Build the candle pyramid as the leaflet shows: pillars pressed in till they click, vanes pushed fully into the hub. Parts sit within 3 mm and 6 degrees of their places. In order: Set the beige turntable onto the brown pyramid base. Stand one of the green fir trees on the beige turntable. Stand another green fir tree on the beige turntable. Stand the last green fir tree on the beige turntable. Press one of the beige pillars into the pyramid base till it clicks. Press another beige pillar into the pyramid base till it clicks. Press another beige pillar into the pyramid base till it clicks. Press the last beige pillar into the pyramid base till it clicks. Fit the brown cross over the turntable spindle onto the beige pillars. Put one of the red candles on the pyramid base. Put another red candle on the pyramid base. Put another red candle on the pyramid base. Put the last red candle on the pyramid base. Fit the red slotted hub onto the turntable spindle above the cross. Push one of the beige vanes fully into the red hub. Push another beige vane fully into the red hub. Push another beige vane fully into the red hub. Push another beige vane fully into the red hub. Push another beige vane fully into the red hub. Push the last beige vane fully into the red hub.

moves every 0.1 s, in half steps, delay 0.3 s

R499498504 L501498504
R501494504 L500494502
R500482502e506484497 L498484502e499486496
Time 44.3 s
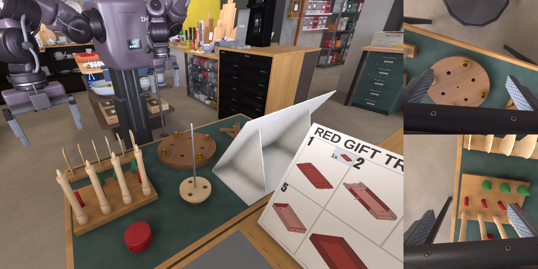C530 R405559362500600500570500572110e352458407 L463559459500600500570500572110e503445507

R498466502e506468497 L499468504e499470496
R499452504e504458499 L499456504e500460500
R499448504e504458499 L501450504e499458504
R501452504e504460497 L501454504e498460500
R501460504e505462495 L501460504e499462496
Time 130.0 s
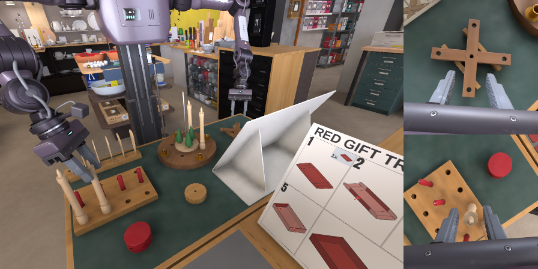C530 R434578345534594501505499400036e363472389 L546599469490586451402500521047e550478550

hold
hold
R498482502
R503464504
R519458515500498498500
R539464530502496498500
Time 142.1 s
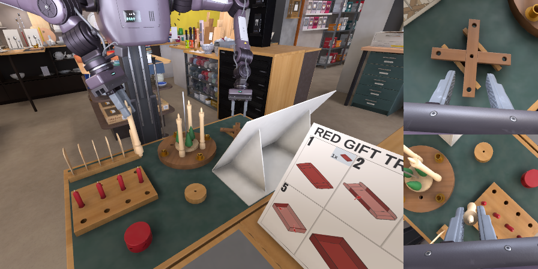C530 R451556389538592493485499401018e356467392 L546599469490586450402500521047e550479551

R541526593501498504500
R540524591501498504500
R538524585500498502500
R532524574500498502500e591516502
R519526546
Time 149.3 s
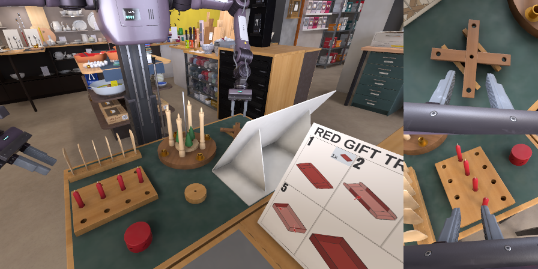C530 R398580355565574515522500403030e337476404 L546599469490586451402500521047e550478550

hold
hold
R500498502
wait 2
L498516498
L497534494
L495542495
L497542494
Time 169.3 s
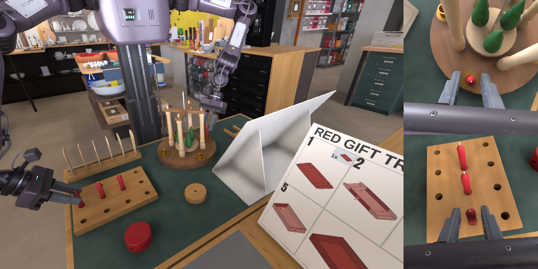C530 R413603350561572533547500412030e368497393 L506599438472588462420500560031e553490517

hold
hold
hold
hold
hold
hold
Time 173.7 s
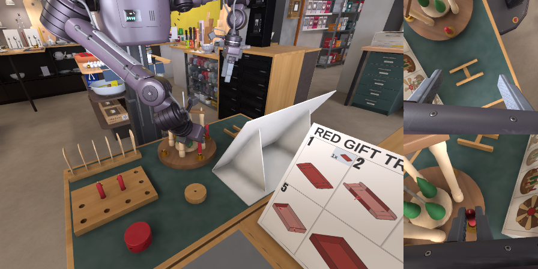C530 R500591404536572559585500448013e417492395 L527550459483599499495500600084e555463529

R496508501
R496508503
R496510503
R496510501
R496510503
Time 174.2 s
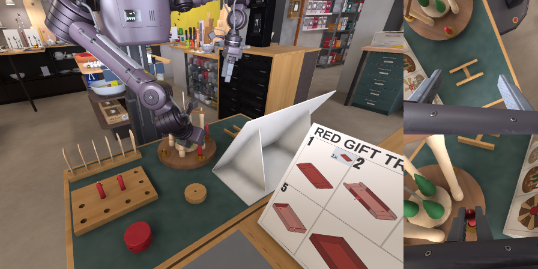C530 R500594404536572560586500449013e419494397 L527550459483599499495500600084e555463529

R496508503
R496508503
R496508503
hold
hold
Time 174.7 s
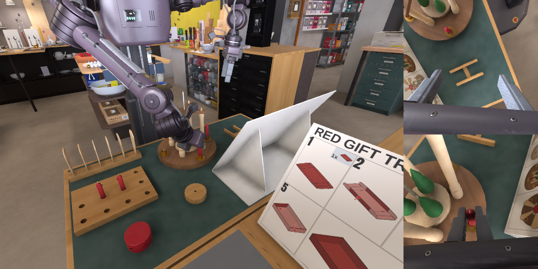C530 R500597404536572559586500449013e420496398 L527550459483599499495500600084e555463529

R496498503500500500517
hold
hold
hold
hold
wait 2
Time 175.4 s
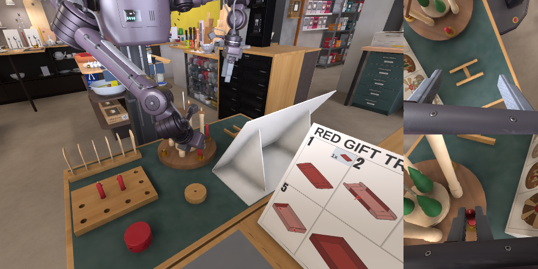C530 R500598405536572559586500449024e420497398 L527550459483599499495500600084e555463529

R493490493
R487478482
R467472469500506502500
R441476459499516504500
R424484451497524505500
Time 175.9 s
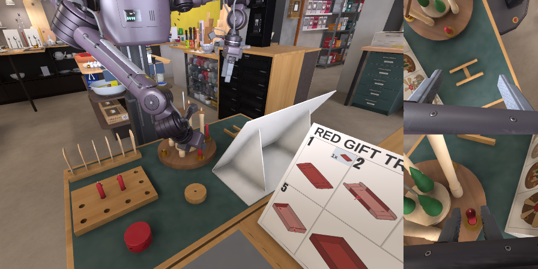C530 R499596403536572559586500449030e419495397 L527550459483599499495500600084e555463529

R413492451495528507500
R409496451495532509500
R409496451495532507500
R409498451495532507500
R411496451495532509500
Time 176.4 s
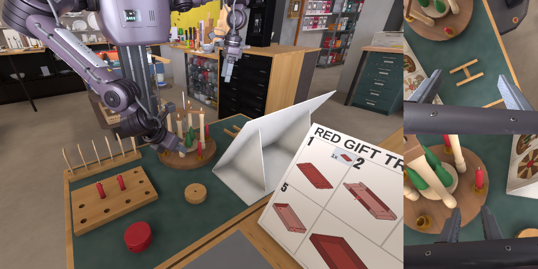C530 R478593390544576547571503430030e395488388 L527549459483599499495500600084e555463529

R411496451495532509500
R409498451495532509500
R407498452495532509500
R407498450495530507500
R409498449495530507500
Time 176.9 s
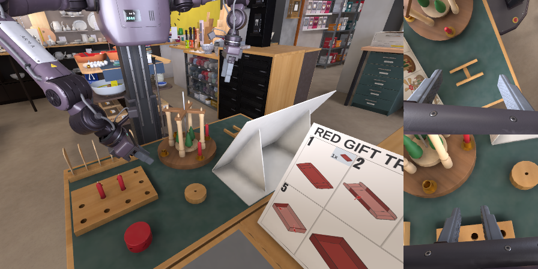C530 R456592377549581531548503413030e374484388 L527549459483599499495500600084e555463529

R409498451495532509500
R412496453495532509500
R417496458495528509500
R440504469497520507500
R473514482498512502500
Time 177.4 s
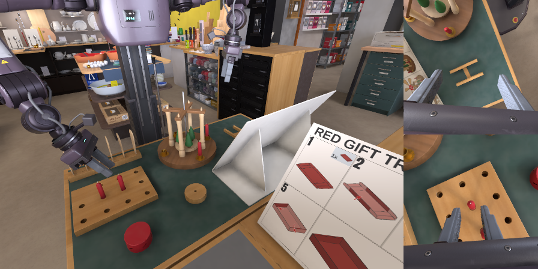C530 R430592363549586511519502402030e354480393 L526549459483599499495500600084e555463529

R495514495498506502500
R502506502
hold
hold
hold
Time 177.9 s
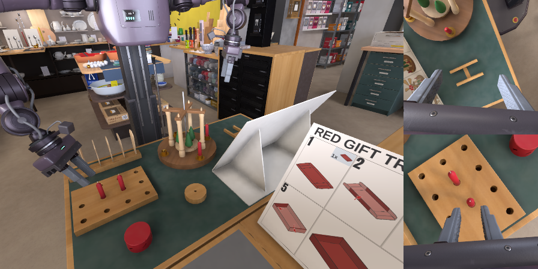C530 R420594357547588503505500400030e348480396 L527549459483599499495500600084e555463529

hold
R506510501
R514524502500500498500
R517532503
R519532503
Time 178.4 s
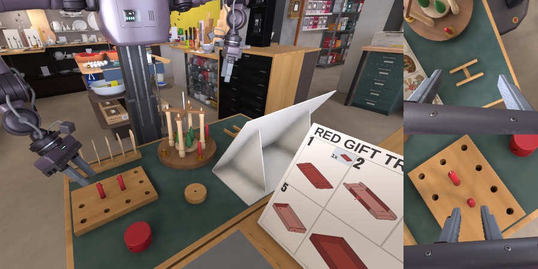C530 R420595357547588503505500400030e349481396 L526549459483599499495500600084e555463529

R515528504
R510520502
R507510503
hold
hold
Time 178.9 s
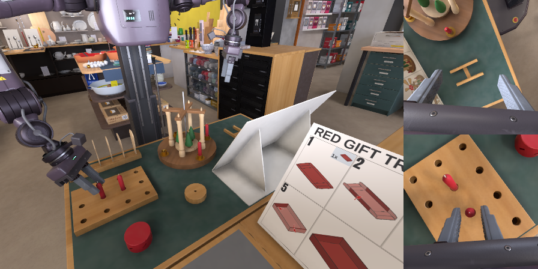C530 R424603357547588503506500400030e354485394 L527549459483599499495500600084e555463529

R498498502500500500470
hold
R500498502
hold
hold
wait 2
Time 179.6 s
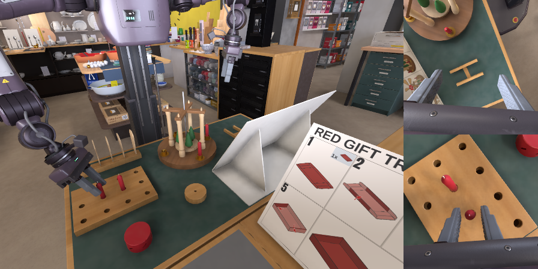C530 R425604357547588503505500400027e356486394 L527549459483599499495500600084e555463529

hold
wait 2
R498478502
R501460506
R509456529498504500500
R521460555500506500500
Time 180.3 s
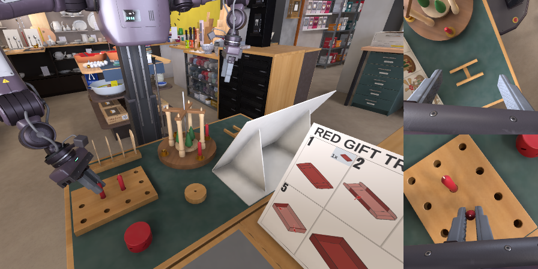C530 R425602357547588503505500400013e355485394 L527549459483599499495500600084e555463529

R532466576500508502500
R540476591500508502500e490488504
R547484596500508500500
R549490596500510500500
R547496596500510500500
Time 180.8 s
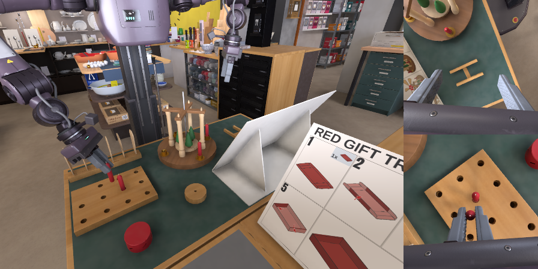C530 R432592373546589499500500400013e348480397 L526549459483599499495500600084e555463529

R545500596500510500500
R545504596500510500500
R543504596500510500500
R542504599500512500500
R540502599500512498500e557534487
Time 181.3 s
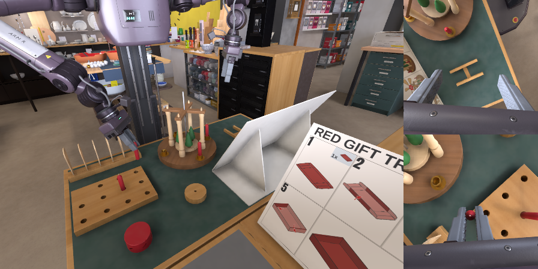C530 R444592397546589495491500400013e351483396 L527549459483599499495500600084e555463529

R538498599500512498500
R536494600500514500500
R539488597500514500500
R547484592500514498500
R553484579500512498500
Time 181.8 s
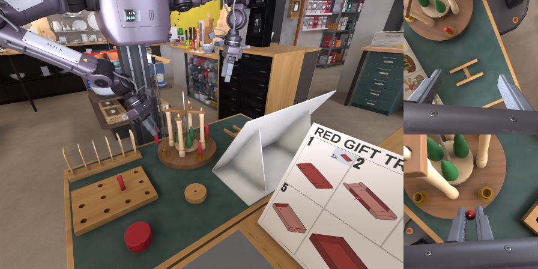C530 R456592424545589490479500402013e364493392 L527549459483599499495500600084e555463529

R553488565500510500500
R537504541500506500500
R515518518
R501514506
R496504501
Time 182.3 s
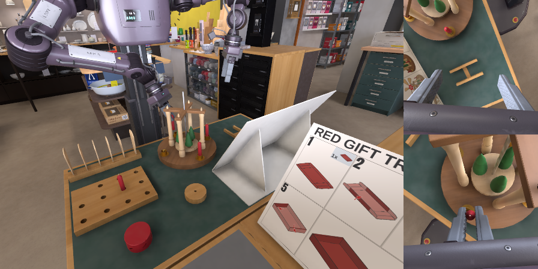C530 R471590446544588484468500405013e387511397 L527550459483599499495500600084e555463529

hold
hold
R498500500
R498504500500502500500
R496508501
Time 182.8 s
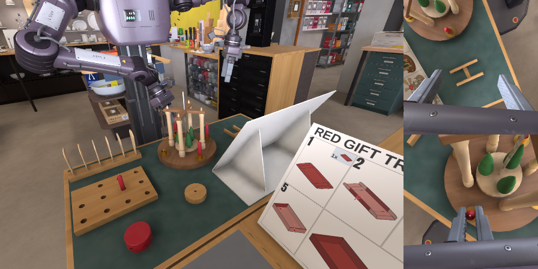C530 R472592446545588485468500405013e388511397 L527549459483599499495500600084e555463529

R496510501
R498510500
R498510500
R498508500
R498508500
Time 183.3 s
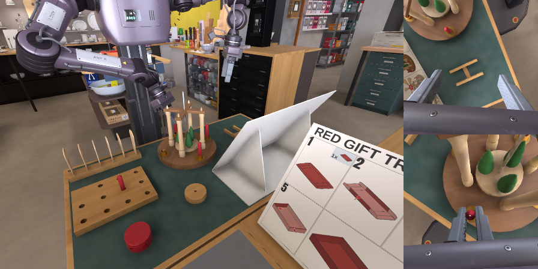C530 R472594446544588484467500406013e389511397 L527550459483599499495500600084e555463529

R496510501
R498512500
R498510500
R498510500
R498508500
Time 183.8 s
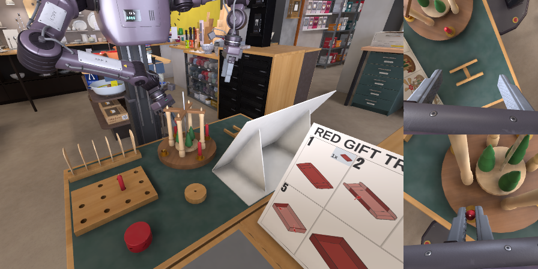C530 R472597446544588484467500406013e390511397 L527550459483599499495500600084e555463529

hold
hold
R498500500500500500517
hold
hold
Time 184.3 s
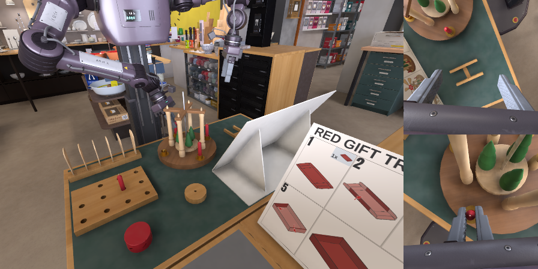C530 R472599446544588484467500406013e391511398 L527550459483599499495500600084e555463529

hold
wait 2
R496494501
R486480504
R474466500
R455460481500496500500
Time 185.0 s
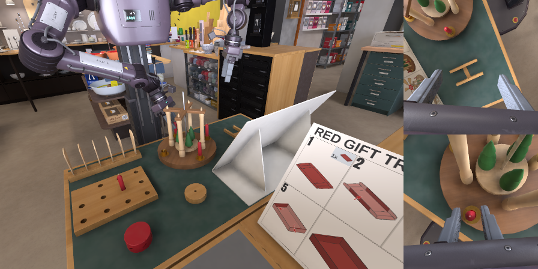C530 R472599446544588484467500406030e391511398 L527550459483599499495500600084e555463529

R439464457500490500500
R435476435500488500500
R439486418500488502500
R450494411500486502500
R459500407500486502500
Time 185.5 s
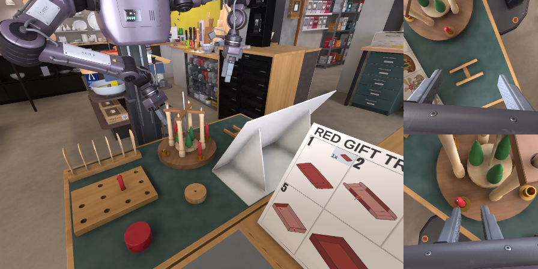C530 R461590440545588486472500404030e376499392 L527549459483599499495500600084e555463529

R469504402500488502500
R472508401500488502500
R474510401500490502500
R474508399500490502500
R471506401500490500500e488478502
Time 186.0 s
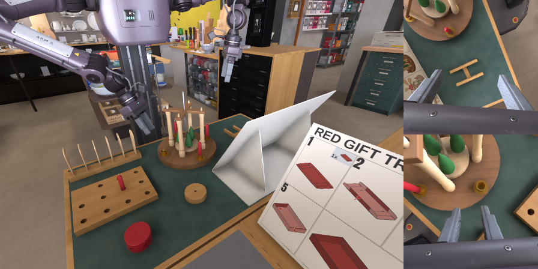C530 R449589414545589492484500401030e357485393 L527549459483599499495500600084e555463529

R467504402500492500500
R463500405500494500500
R459498407500496500500
R460498411498496500500
R464500423498496502500
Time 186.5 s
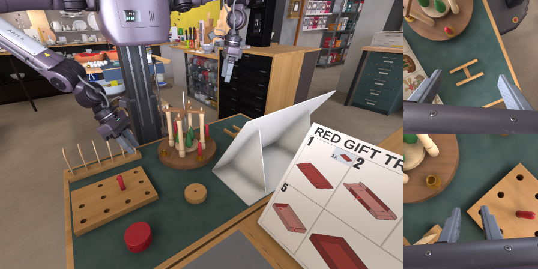C530 R442592388544590497492500400030e352481394 L527550459483599499495500600084e555463529

R480508450
R496514476
R501510494500500500500
hold
hold
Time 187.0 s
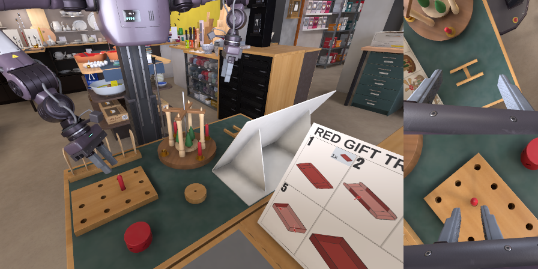C530 R432593366544590498496500400030e352480394 L526549459483599499495500600084e555463529

hold
R500500502
R506512501
R512524502
R516532501
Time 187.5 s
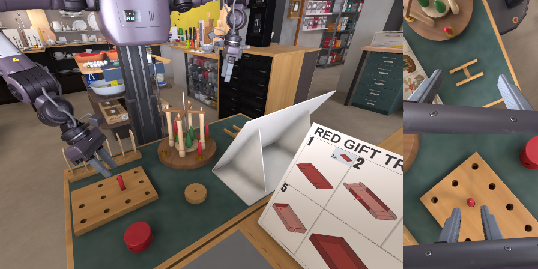C530 R432594366544590498496500400030e352480394 L526549459483599499495500600084e555463529

R516534501
R515528504
R510522502
R506510501
hold
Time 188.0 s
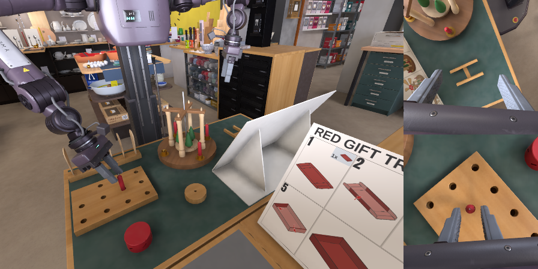C530 R436602365544590498496500400030e359485392 L527549459483599499495500600084e555463529

R498498502
R498498502500500500470
hold
hold
hold
hold
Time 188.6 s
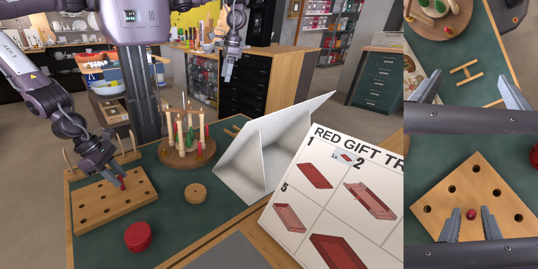C530 R437604365544590498496500400030e360486392 L527549459483599499495500600084e555463529

hold
hold
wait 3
R498480502
R501464506
R512462526e494480499
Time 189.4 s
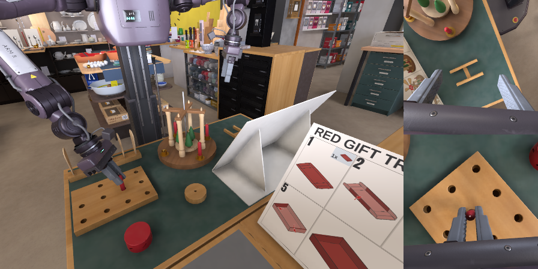C530 R437604365544590498496500400013e361486392 L527549459483599499495500600084e555463529

R526470551500498500500e500484498
R540476573500494500500e511492494
R548480586500494500500
R551482591500494500500
R551482591500496500500
